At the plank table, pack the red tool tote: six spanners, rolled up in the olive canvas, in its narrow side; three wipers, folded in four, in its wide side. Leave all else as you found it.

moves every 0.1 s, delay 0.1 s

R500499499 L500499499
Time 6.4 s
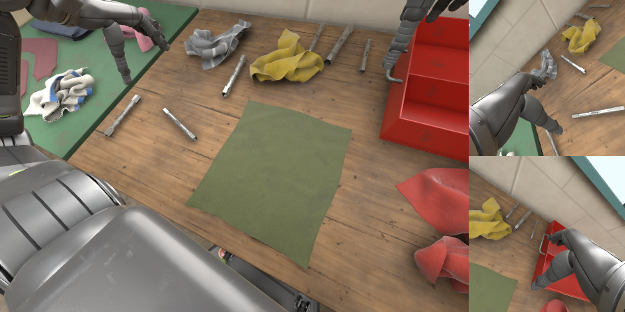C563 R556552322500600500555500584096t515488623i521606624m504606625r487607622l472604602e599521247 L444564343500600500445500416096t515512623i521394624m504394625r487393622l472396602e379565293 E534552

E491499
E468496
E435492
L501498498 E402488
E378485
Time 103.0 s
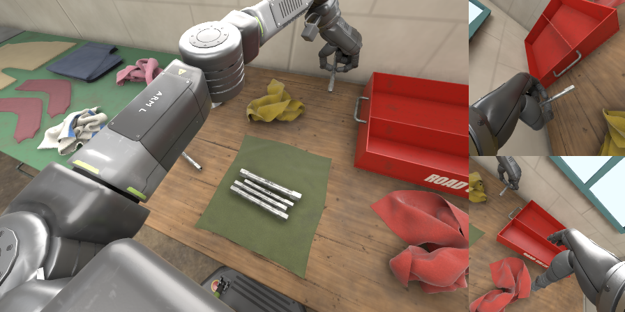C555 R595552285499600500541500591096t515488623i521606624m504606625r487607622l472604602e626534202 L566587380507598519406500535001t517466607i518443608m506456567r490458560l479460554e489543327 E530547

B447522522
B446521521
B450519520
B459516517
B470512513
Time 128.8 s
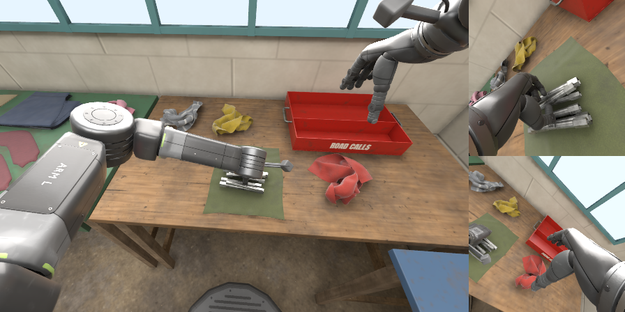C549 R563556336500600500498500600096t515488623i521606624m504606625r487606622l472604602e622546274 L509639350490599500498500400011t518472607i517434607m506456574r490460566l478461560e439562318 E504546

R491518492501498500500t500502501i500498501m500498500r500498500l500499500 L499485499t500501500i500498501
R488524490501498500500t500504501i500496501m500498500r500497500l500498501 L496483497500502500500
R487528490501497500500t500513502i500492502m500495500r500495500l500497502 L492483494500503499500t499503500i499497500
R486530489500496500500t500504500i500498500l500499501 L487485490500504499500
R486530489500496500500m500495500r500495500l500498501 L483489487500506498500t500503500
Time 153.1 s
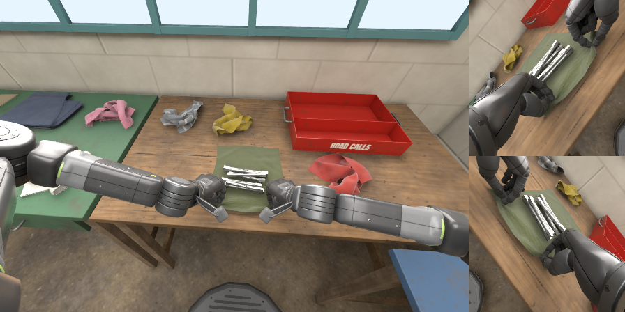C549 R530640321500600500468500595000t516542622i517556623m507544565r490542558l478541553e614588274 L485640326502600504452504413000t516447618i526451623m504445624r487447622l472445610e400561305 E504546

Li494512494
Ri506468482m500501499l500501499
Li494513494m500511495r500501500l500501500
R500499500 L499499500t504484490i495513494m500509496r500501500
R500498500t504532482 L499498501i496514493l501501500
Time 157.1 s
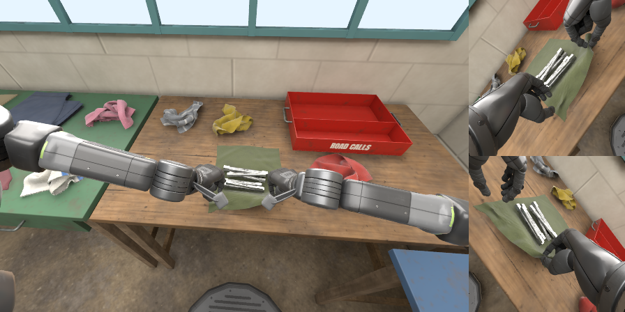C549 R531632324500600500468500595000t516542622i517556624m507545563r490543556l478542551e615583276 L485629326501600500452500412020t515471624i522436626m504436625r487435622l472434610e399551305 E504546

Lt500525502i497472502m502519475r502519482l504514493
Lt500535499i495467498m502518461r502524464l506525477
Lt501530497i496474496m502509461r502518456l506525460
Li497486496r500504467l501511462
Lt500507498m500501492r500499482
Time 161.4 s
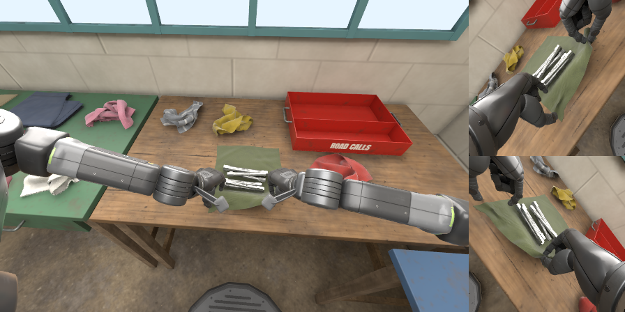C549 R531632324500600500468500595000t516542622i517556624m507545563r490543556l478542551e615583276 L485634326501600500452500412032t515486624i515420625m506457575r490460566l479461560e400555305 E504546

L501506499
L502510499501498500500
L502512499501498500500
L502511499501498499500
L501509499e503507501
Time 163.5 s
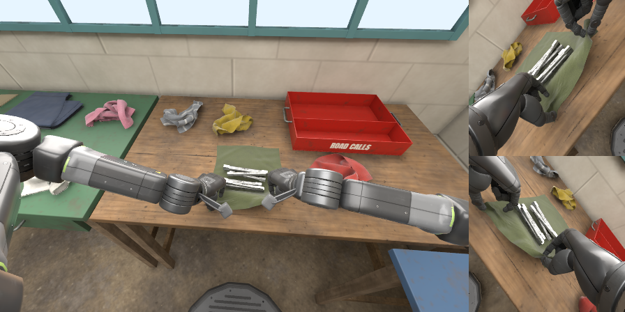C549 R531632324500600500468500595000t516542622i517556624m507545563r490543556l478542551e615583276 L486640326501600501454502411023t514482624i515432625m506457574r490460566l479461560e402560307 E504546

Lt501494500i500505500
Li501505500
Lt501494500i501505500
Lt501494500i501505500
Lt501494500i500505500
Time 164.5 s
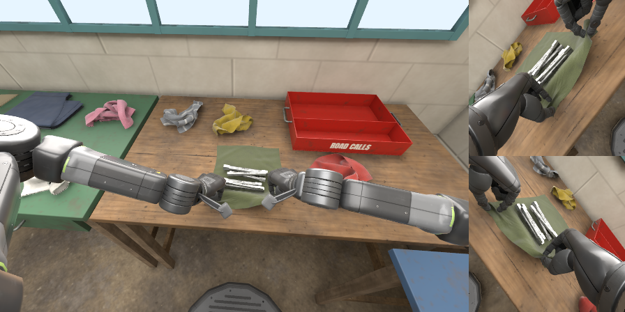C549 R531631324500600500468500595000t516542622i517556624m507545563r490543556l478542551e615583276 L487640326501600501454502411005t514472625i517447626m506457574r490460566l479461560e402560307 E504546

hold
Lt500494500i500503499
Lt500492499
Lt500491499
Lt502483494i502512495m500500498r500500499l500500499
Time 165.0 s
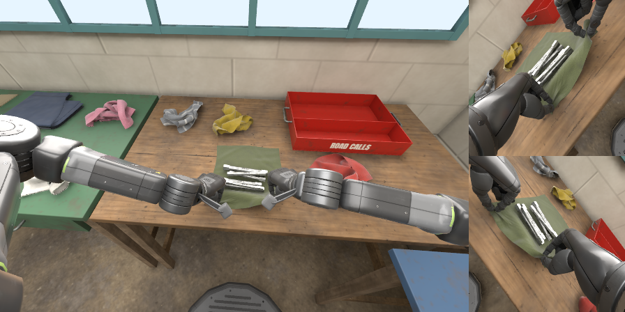C549 R531631324500600500468500595000t516542622i517556624m507545563r490543556l478542551e615583276 L487640326501600502454502411000t514465625i517450625m506457574r490460566l479461560e402560307 E504546

Lt504469486i505527486m500500497r500500497l500500497
Lt507459477i509538475m500500497
Lm500500497r500500497l501500497
Lm500500497r500500497l501499498
Lt506459477m500500497l501499498
Lm500500497r500500497l500500498
Lm500500497l500500498
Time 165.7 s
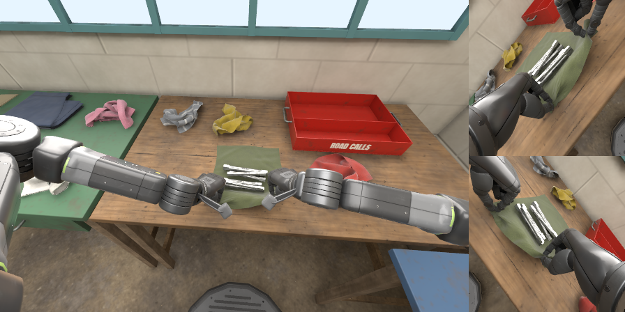C549 R531631324500600500468500595000t516542622i517556624m507545563r490543556l478542551e615583276 L487640326501600502454502411000t514464625i517451625m506457569r490460561l479460555e402560307 E504546

Lm500500497r500499497l500500498
Lm500500497l500499498
Lr500499498l500499498
L499501500m500499498r500499498
L499499500l500499499
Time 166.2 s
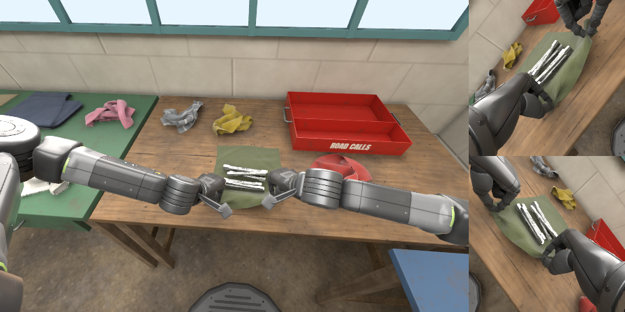C549 R531631324500600500468500595000t516542622i517556624m507545563r490543556l478542551e615583276 L487640326501600502454502411000t514464625i517451625m506456564r490459557l478459552e402560307 E504546

L499496501m500499499r499499499
L500494501r499498499
L500491502
L500490502
L500489504
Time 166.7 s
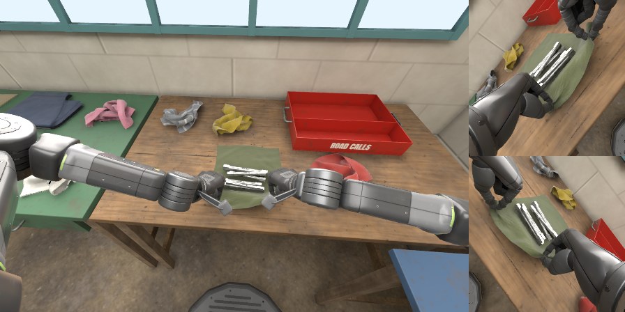C549 R531631324500600500468500595000t516542622i517556624m507545563r490543556l478542551e615583276 L486638327501600502455502411000t514464625i517451625m506455563r490457556l478458551e402558306 E504546

L501488505
L501488506
L500489505
L500492504
L500494503
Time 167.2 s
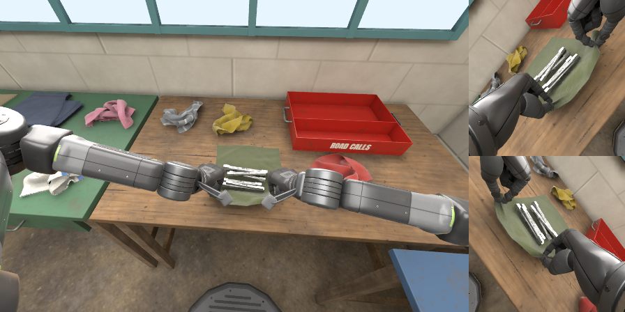C549 R531632324500600500468500595000t516542622i517556624m507545563r490543556l478542551e614583276 L487632330501600502455502411000t514464625i517451625m506455563r490457556l478458551e401555306 E504546

hold
hold
hold
R500498501498500500500 L500498500499500500500
R500496503496500500500 L500497502497500501500
R500494507494500501500 L500495506494500501500e506486503
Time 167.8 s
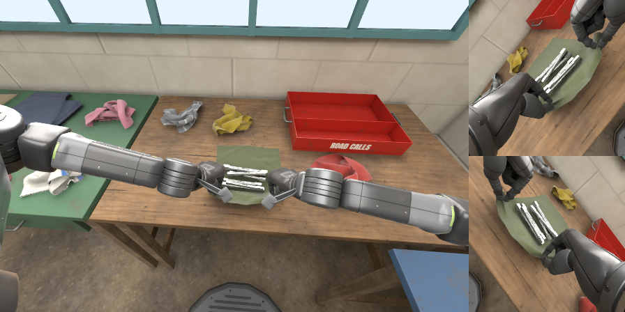C549 R531631324500600499468501595000t516542622i517556624m507545563r490543556l478542551e614583276 L487631331501600501455501411000t514464625i517451625m506455563r490457556l478458551e401554306 E504546

R501493510492500501500 L500493509491500501500
R502491513489500501500 L500492511489500501500
R501491514487500501500 L501492513487500501500
R501492516486500501500 L501492514487500501500
R501494516487500501500 L501493515487500501500
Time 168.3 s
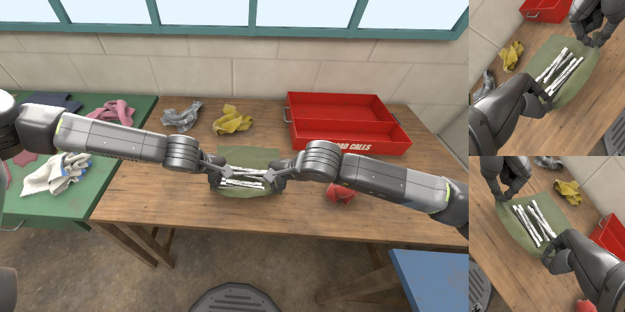C549 R531628330498598483468516593000t516542622i517556624m507545563r490543556l478542551e612579281 L487629335499599484455485412000t514464625i517451625m506455563r490457556l478458551e404546308 E504546

R502495516487500501500 L502496515486500501500
R502497515487500501500 L502497515486500501500
R501499516487500501500 L502499515486500501500
R501500516487500501500 L501500515487500501500
R501501516487500501500 L501502515487500501500
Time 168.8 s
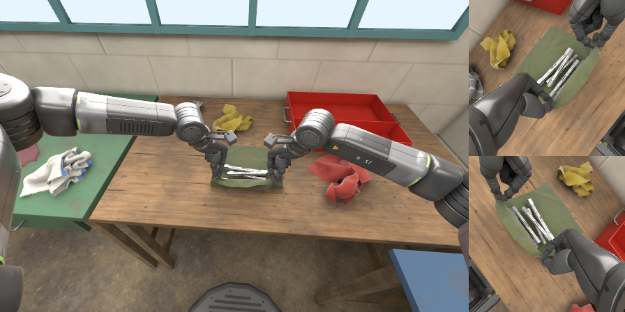C549 R532627337496591459467538587000t516542622i517556624m507545563r490543556l478542551e605576288 L488627343497592460456463418000t514463625i517451625m506455563r490457556l478458551e411545311 E504546

R502503515487500501500 L501503515487500501500
R501503513488500501500 L501503513488500501500
R501502511490500501500 L502502511490500500500
R501501508493500500500 L501501508492500500500
R501501505496500500500 L500501504495500500500
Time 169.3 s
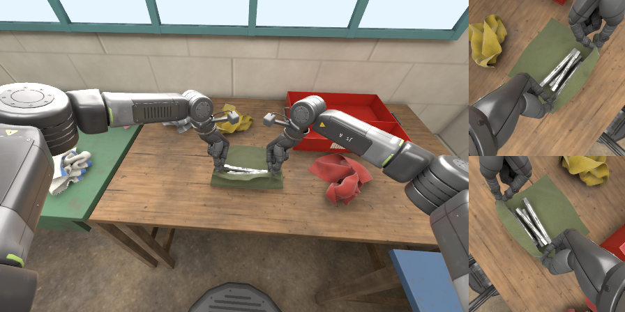C549 R533628344494579439466555576000t516542622i517556624m507545563r490543556l478542551e596576295 L488628349496581441456445429000t514463625i517451625m506455563r490457556l478458551e420552314 E504546

R500500501498500500500 L500500501
hold
R500499499
hold
hold
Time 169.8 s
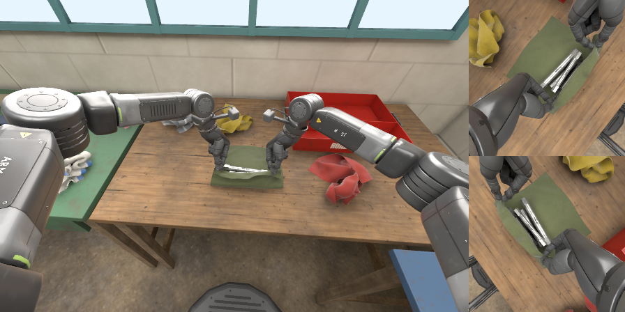C549 R533628345494577436465558573000t516543622i517556624m507545563r490543556l478542551e593576297 L489628351496578437456442431000t514463625i517451625m506455563r490457556l478458551e422553315 E504546

hold
R500499500499500500500 L500499501499500501500
R500500502498500500500 L500500502498500501500
R501501506497500500500 L500502505496500500500e512503503
R501502508495500500500 L500503508495500500500
R501503510493500500500 L501503510494500501500
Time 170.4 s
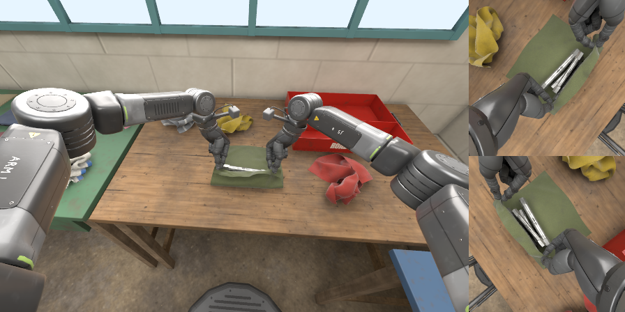C549 R533629347494574433465561571000t516543622i517556624m507545563r490543556l478542551e591576298 L489629353495575434457439434000t514463625i517451625m506455563r490457556l478458551e425554316 E504546

R501503511493500501500 L501504511493500501500
R501503511494500501500 L501503510493500501500
R501502508495500500500 L501502508494500500500
R501501505496500500500 L501501505496500500500
R500500503497500500500 L500501503498500500500
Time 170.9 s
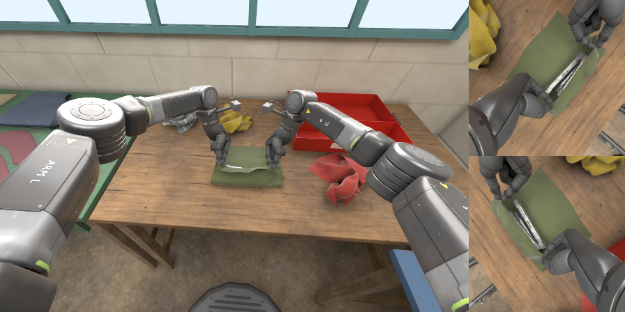C549 R533630352493566425465569564000t516543622i517556624m507545563r490543556l478542551e580575302 L489631357495567426457431441000t514463625i517451625m506455563r490457556l478458551e436560317 E504546

R500500501 L500499500499500500500
hold
hold
L500499499
hold
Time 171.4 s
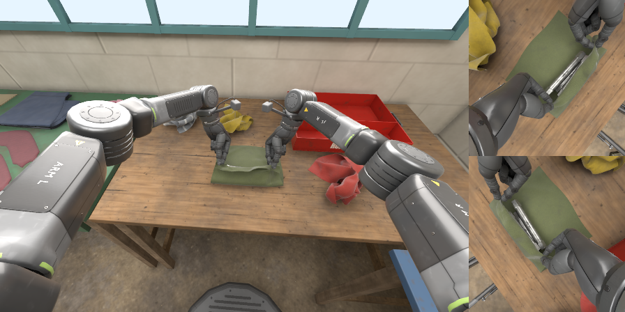C549 R534631353493564424465570562000t516543622i517556624m507545563r490543556l478542551e577574303 L489631358495566425457430442000t514463625i517451625m506455563r490457556l478458551e439561317 E504546

Rt504528485i506471484m500500501l500500501 Lt505464481i507533479r500500501
Rt501512494i502485493m500498503r500498504 Lt503480492i503515492m500501505r500501502l500500502
Rt500492501i500503500m500500506r500496506l501499504 Lt501501498i499491500m500500506r500502505l501503505
Rt500485502i499510501m500499506r500499505l501498505 Lt501509500i498483501m500502508r500502508l501503507
Rt499484503i498512502m500500505r500500503 Lt501512500i498482500m500500507
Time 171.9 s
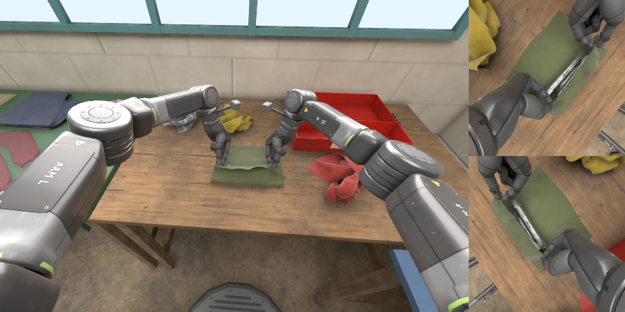C549 R534631353493564424465570562000t516539622i516557623m507544567r490540561l478541554e577575303 L489631358495566425457430442000t514463623i517447625m506456568r490459560l478460554e439561317 E504546

Rt499489502r500500502 Lt500510501i498488500m500500502r500501505l500500504
Rt500497501i500502501m499500502r500499503l500500502 Lt500503500i499497500m500500502r500500502
Rm499500502r500500502
Rt500501500i500499500m500500502r500500502l500500502 Lm500500502
Rm500500502 Li500501500
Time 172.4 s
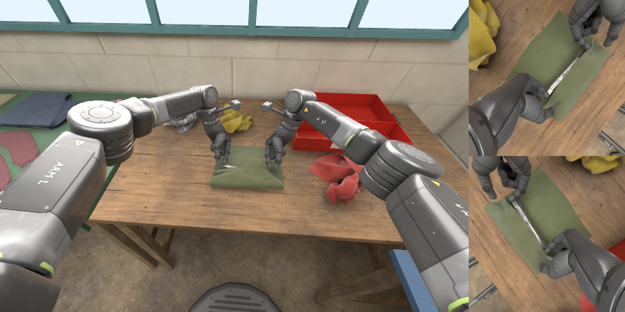C549 R534631353493564424465570562014t515527625i515567626m506543572r490540565l478540558e577574303 L489631358495566425457430442013t515473624i515433625m506457574r490460566l478461560e439561317 E504546

Rm500500502r500500501
Rl500499501
hold
Rl501499501
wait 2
R500498500501500500500 L500498500501500500500
R500498502502500500500t500499500i500501500 L500498502502500500500t500501500i500499500
R501497504504500500500 L499497505504500500500
R502497506506500499500i500501500 L499497507506500500500t500503500i500498500
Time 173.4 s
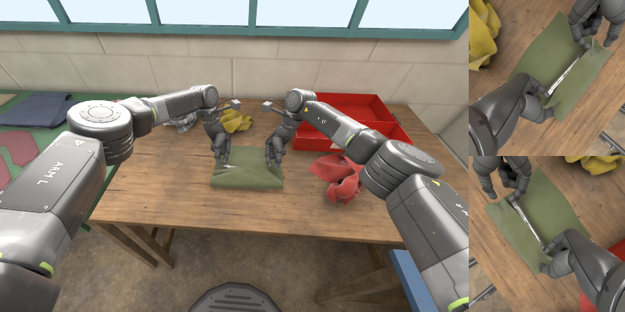C549 R534631354493565425465569563013t515527625i515567626m506543574r490540566l479539560e577574303 L489631359495567426457431441013t515473624i515433625m506456574r490460566l478461560e439561317 E504546

R503496508509500499500t500498500i500502500 L499496508509500499500
R502495509511501499500i500501500 L499496509511500499500t500503500i500497500
R503494509513502499500t500497500i500503500 L499495509512499500500
R503494508514502498500t501499500i500501500 L499494509514498500500t500502500i500497500
R503494508515503497500t501497500i500504500 L499493509515497500500t500503500
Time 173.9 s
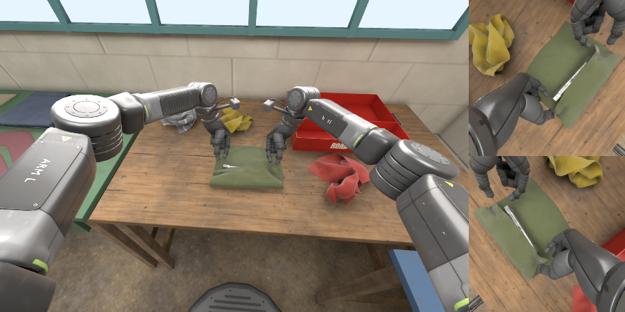C549 R535630359494577436467558574017t515524625i515569626m506543574r490540566l479539560e582573302 L489630364495578437457442431018t515476624i515430625m506456575r490460566l478461560e435558317 E504546

R502493507516503497500t500499500i500501500 L499493508516497500500i500498500e483483497
R503493507517503498500t500496500i500504500 L499493508517497500500t500503500i500498500e485482497
R503493507517503498500t500499500i500501500 L499493508517498500500t500503500i500497500e486484496
R503493507517504497500t500496500i500504500 L500493508517498499500t500503500i500497500e489486497
R502494507517504497500t500499500i500501500 L500494508517497499500
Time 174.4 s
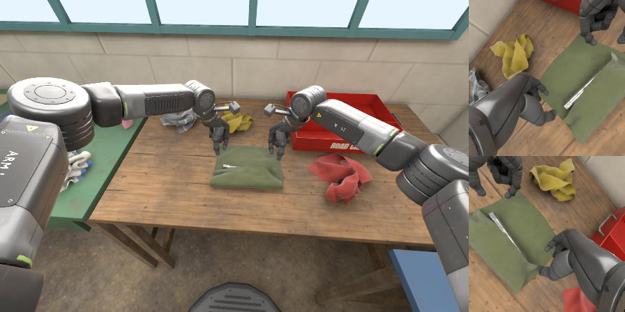C549 R537627364495592461473536589023t515521625i515573626m506543574r490540566l479539560e593572298 L489627370498593462461464415024t515480624i515426626m506456574r490460566l478461560e426549316 E504546

R502494507517503498500t500495500i500504500 L499494508517497500500t500503500i500497500
R502494507516503498500t500499500i500501500 L500494507516497500500
R502494506515503498500t500496500i500504500 L500494506514498500500t501503501i500497500
R501495505513503498500t500499500i500501500 L500495505512498500500
R501497503509502498500t500497500i500503500 L500496504510499500500t500502500
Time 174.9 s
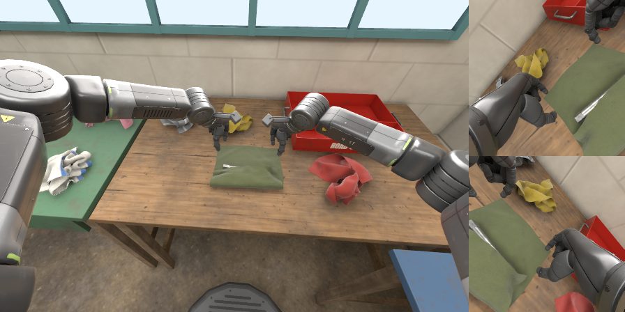C549 R538625370498600490480509598028t515517625i515577626m506543574r490540566l479539560e599572294 L489625376500600490464491407030t515484624i515422626m506456574r490460566l478461560e422542315 E504546

R501497502506501499500 L500497502507499500500
hold
hold
hold
R500503500 L499503500500500499500
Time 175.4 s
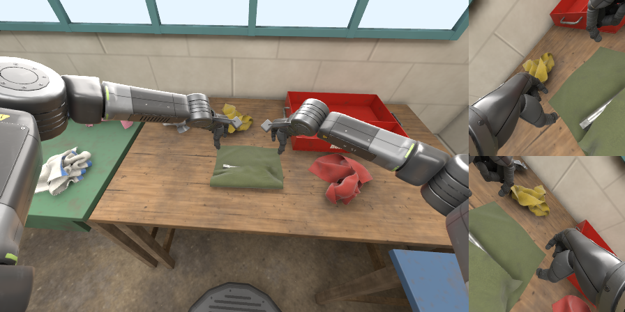C549 R538624371500600500482500598032t515515625i515579626m506543574r490540566l479539560e601573293 L489624378500600500466500406032t515486624i515421626m506456574r490460566l478461560e421542314 E504546

R500508502500500501500 L499508501500500498500
R499515504500500503500 L499515501500500497500e502510502
R499520505500500504500 L500520502500500496500
R500523505499500504500 L500523502499500495500
R500523505499500504500 L499522502499500496500
